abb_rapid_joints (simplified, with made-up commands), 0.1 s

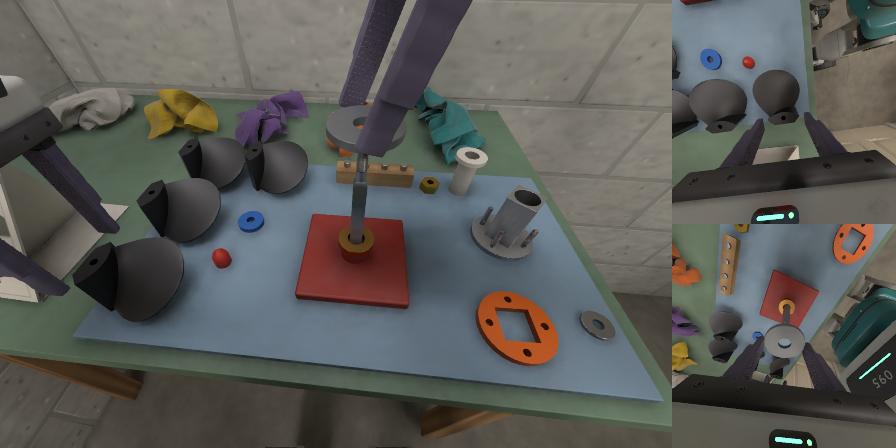R joints 144 24 -112 89 -30 81 -42, 386 -24 237, -5 32 -95, -99 -16 0, 71. L joints 145 66 -121 123 -62 96 -43, 333 292 102, -1 0 -100, -100 10 1, 74. Torso joints 266. Base. Head 0 48. Camera 149 0 354, 67 0 -74, 0 -100 0
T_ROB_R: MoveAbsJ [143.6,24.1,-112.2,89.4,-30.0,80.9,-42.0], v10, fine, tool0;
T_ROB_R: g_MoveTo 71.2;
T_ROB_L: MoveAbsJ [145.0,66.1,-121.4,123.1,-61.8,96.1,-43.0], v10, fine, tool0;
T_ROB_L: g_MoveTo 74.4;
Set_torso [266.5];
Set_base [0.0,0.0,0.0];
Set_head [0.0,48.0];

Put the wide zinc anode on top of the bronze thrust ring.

T_ROB_R: MoveAbsJ [143.5,24.3,-112.2,90.0,-30.2,80.4,-41.9], v30, fine, tool0;
T_ROB_R: g_MoveTo 61.2;
Set_base [-0.1,0.0,0.0];
Set_head [-0.1,47.9];
